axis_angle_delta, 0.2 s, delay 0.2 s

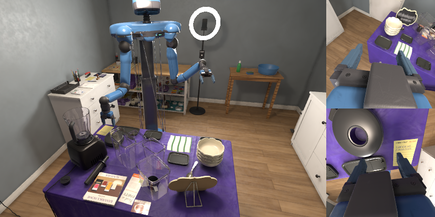R 423 -451 135, 0 0 -100, -50 -87 0, 83. L 421 442 413, 87 -10 -48, -12 -99 0, 94. Base. Camera 1779 -301 1017, -84 20 -50, 25 97 -2

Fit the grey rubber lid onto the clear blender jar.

right position: 0.0 0.1 0.1; rotation: -0.83 -0.25 0.50 0.2
left position: 0.0 0.2 -0.1; rotation: -0.99 0.06 -0.14 0.1
base: 0.6 -3.7 2.7
